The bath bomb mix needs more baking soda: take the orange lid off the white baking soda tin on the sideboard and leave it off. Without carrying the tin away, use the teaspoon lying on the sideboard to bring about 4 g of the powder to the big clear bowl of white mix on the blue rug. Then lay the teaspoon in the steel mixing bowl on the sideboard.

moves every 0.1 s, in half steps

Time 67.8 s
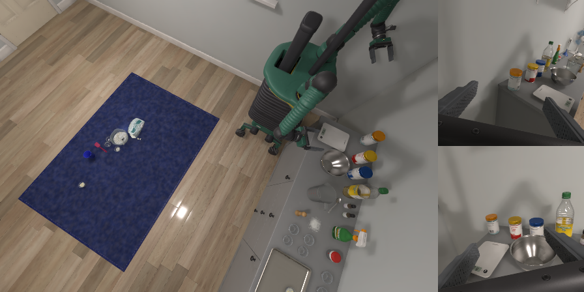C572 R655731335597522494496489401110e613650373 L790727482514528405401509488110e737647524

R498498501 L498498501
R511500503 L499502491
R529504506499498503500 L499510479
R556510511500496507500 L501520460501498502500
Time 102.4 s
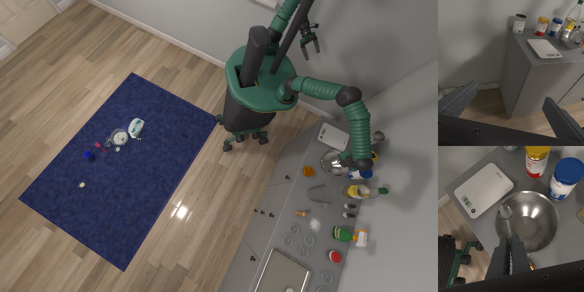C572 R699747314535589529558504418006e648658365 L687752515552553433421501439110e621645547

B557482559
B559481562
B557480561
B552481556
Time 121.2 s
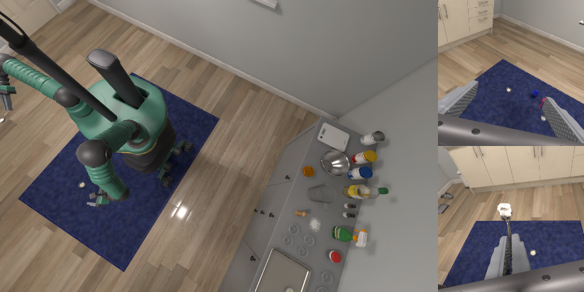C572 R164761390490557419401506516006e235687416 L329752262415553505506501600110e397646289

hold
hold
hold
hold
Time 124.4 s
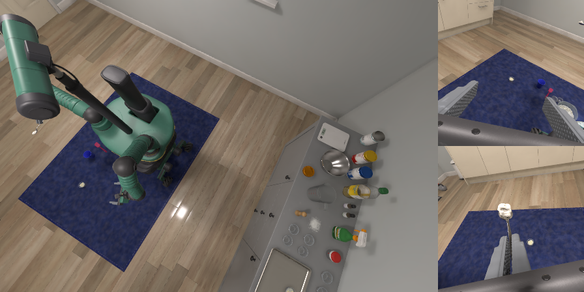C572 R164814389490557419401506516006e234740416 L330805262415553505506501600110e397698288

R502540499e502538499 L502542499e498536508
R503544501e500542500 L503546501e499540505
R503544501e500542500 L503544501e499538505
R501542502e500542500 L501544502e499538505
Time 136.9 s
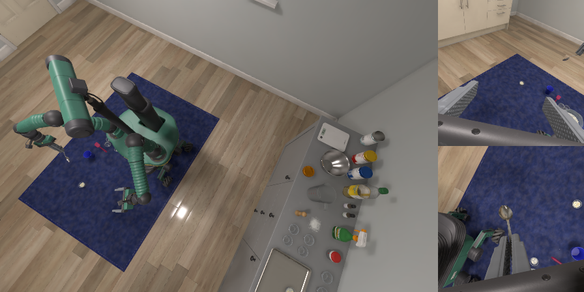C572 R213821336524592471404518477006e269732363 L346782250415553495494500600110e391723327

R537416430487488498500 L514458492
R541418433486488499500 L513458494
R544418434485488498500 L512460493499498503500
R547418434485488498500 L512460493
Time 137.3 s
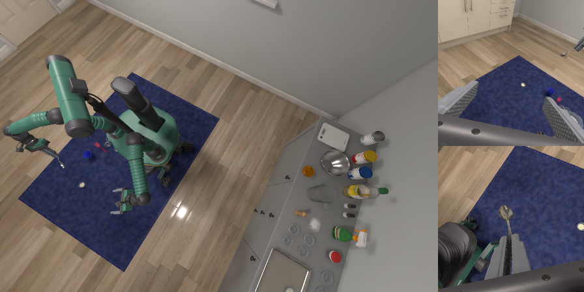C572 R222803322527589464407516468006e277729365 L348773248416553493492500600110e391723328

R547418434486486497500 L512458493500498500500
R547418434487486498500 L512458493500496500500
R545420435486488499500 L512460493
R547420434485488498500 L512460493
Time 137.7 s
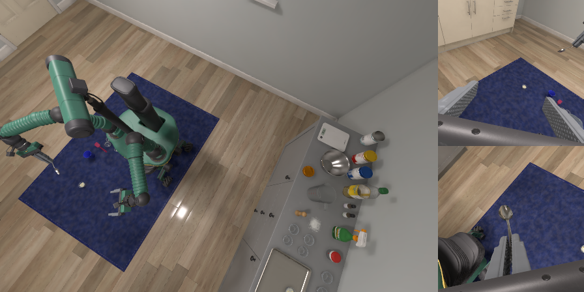C572 R231786308531586459410513458006e282727366 L351764247416553491490500599110e391723329

R547418434485488498500 L513462494501498502500
R547418434485488498500 L510464494
R548418436486488499500 L509468495500498500500
R548420436487488498500 L510472497498498501500
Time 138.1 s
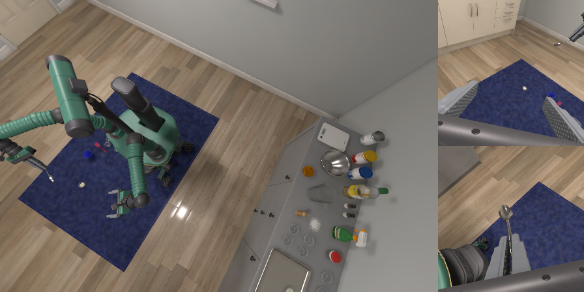C572 R241768294536581454414509449006e283727365 L353757245416553490488500599110e391723328

R544422438486488497500 L508478498
R540430443486488497500 L506482499
R531446455489492497500 L503486498500498500500
R522464470493494500500 L502490499
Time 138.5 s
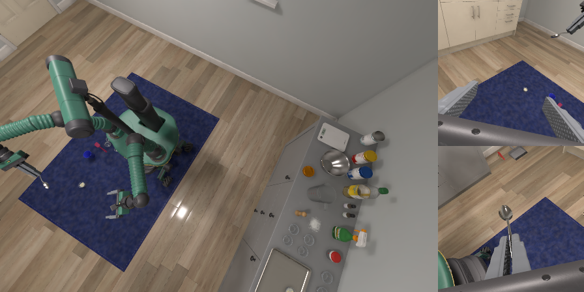C572 R249755284540577451419506442006e281729361 L354753244416553489487500599110e392723327

R511482487 L501496502
R502496496497500499500
hold
R501502502 L501500502
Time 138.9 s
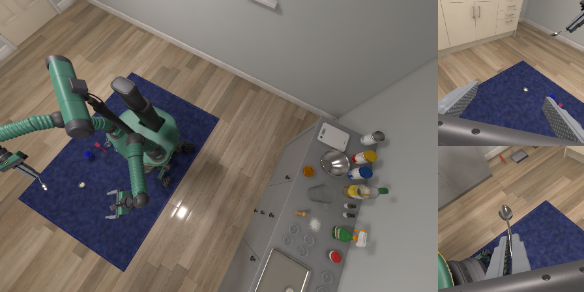C572 R249753282541576450419505442006e281729360 L354752244416553489487500599110e392723327

hold
hold
hold
R500502504 L499506503
hold
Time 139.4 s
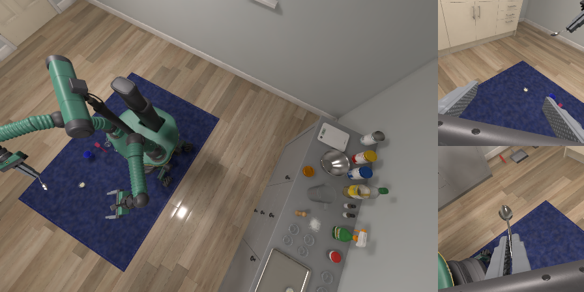C572 R249753282541577450419505442006e281729360 L354753244416553489487500599110e392723327

hold
hold
B500501500
B499505503
B497511508
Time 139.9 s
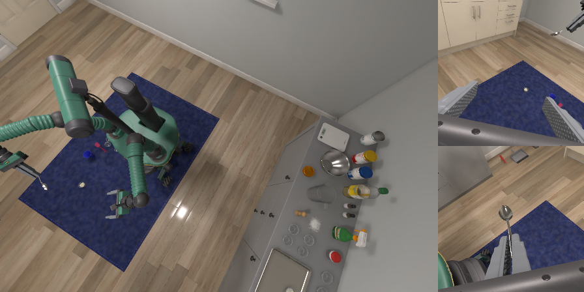C572 R250753282541576450419506441006e282729359 L354753244416553489487500599110e393723327

B494518513
B492526518
B491533523
B489539527
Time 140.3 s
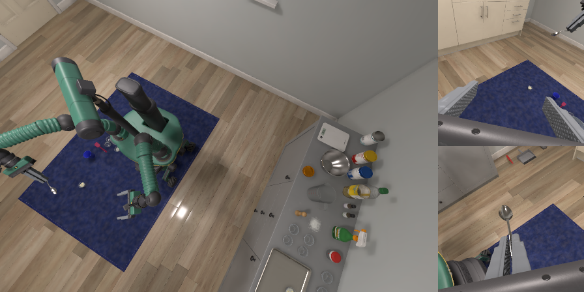C572 R266753275544576452422506437006e294729354 L372753243417553484482500598110e406723327

B486544531
B484549535
B483554539
B482558542
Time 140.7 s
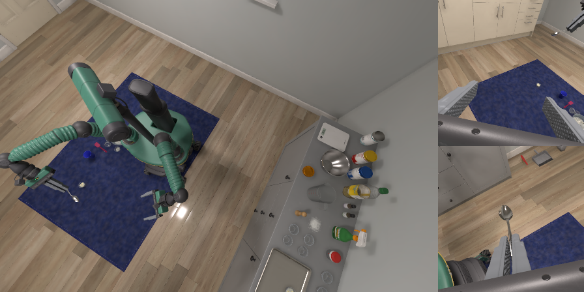C572 R298754261548577458429506430006e317729344 L408754240419553476472500596110e432723330

B480562545
B480564546
B479566548
B478568548
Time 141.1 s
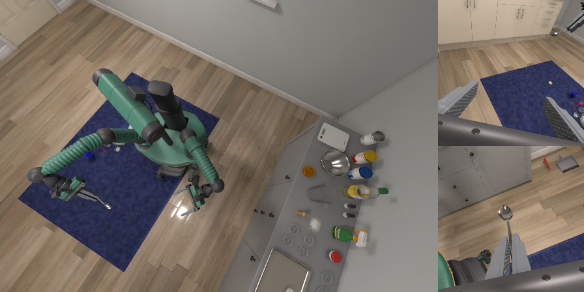C572 R344753252554577464440505420006e351728336 L455753247423553464458500591110e465723338

B477568548
B478567548
B479566548
B479565547
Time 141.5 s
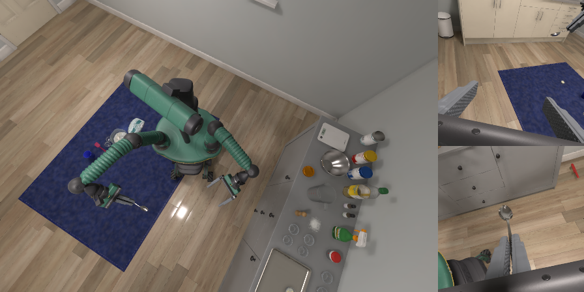C572 R392753247558577473452506412006e385730330 L503753258429553454446500584110e499723351

B480563545
B481560543
B483557541
L493502500 B484551536
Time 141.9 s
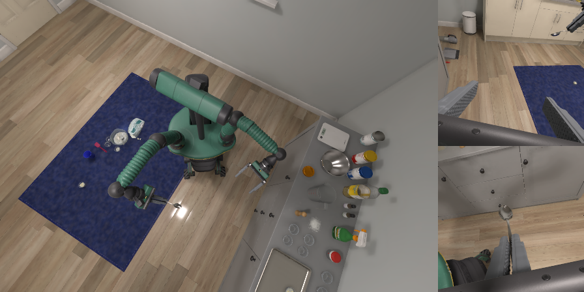C572 R436754248561577481464506407006e418729330 L544754274436553445435500576110e528723366

B486545532
B487541529
B489536525
B492529521
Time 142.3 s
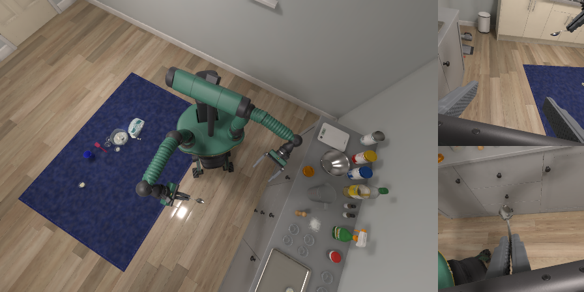C572 R465753255563577486473505404006e441729335 L571753290441553439428500570110e546723379

B494521516
B496514510
B498507505
B501504504
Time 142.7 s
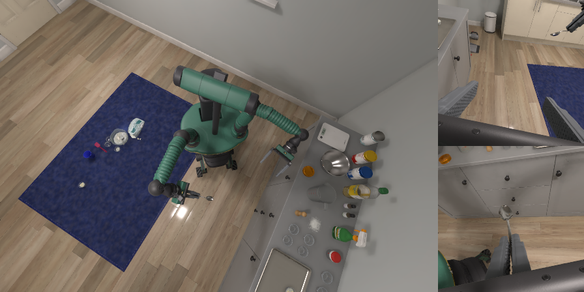C572 R476753257563577488476505403006e449729336 L580753296443553437426500567110e553723384

B505507510
B510515520
B514524531
B518532540
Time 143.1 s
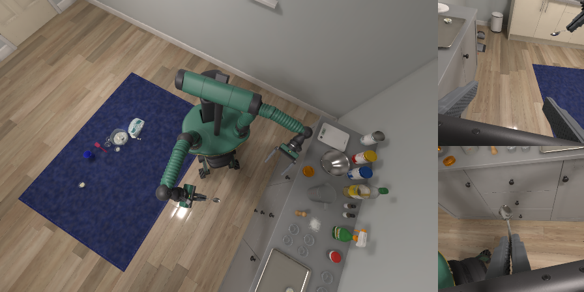C572 R489754253564576492482506402006e459729332 L591753298447553434422501563110e561723385

B522538548
B526544557
B529549564
B531554569
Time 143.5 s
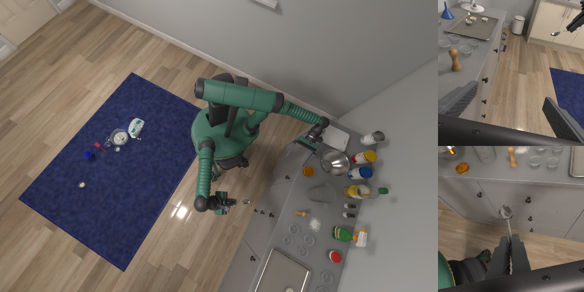C572 R535753248564577503498505400006e491729321 L628753310459553426413500549110e582723390

B532557573
B533560576
B533561577
B532560579
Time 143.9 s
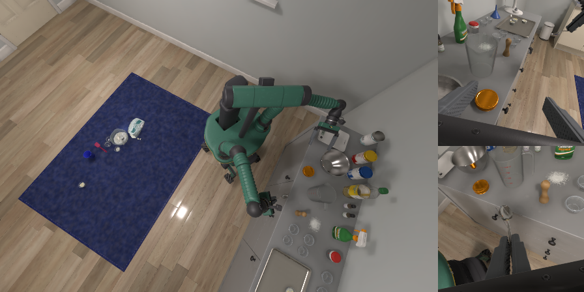C572 R593753255562576517521505402006e536729314 L670752335477553418404501528110e610723403

B532559576
B532557573
B530554568
B528549562
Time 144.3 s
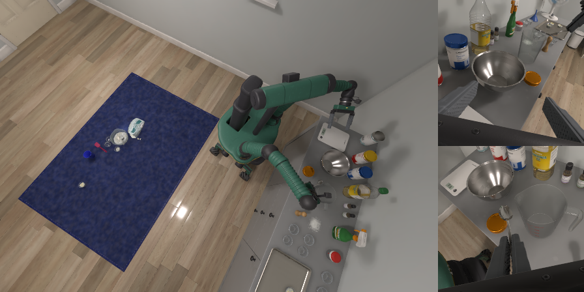C572 R651754273556577531542506409006e581729318 L708754368495553415400500506110e633723421

R496496500499500498500 B525543555
B521536548
B517530539
R492496498 B514523529
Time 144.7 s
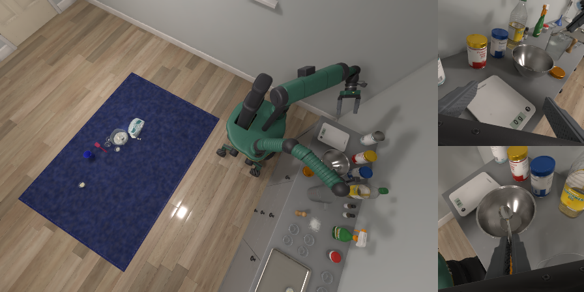C572 R685754292551577538555505417006e609729326 L727754395507553415400500491110e645723435

B509515519
B504506509
hold
hold
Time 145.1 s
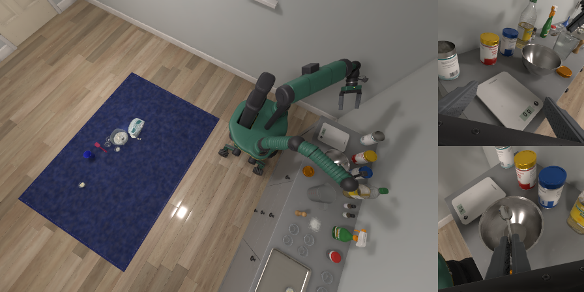C572 R693754297550577540558505419006e615729328 L731753402510553416401500488110e648723439

hold
hold
hold
hold
